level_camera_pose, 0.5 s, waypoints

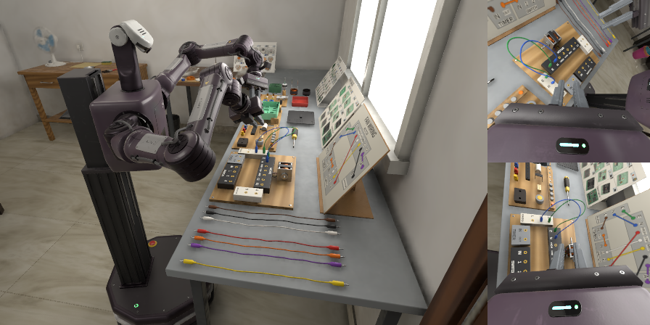R 47 399 971, 46 71 54, 89 -42 -21, 17. L 43 399 1187, 0 76 -65, -84 -36 -41, 17. Base. Camera 657, -1 50 86, 100 1 0
R512600493546571554589458479017 L511600547500576435416464459017 B500500500

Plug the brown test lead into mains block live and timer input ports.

R512600492546571554589459479017 L511600547500576435416465459017 B522503369
